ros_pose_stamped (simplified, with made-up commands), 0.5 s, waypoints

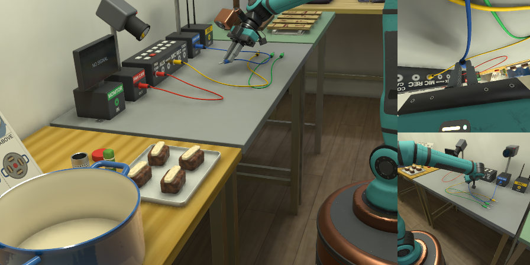R 663 144 921, 9 71 -70, -99 13 0, 12. Camera -570 1464 1439, 67 -62 -41, -70 -71 -6
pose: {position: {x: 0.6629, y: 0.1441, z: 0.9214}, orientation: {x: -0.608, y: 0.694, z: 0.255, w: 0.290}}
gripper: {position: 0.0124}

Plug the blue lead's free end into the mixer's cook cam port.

pose: {position: {x: 0.7783, y: 0.1284, z: 0.9220}, orientation: {x: -0.366, y: 0.847, z: 0.149, w: 0.356}}
gripper: {position: 0.0002}
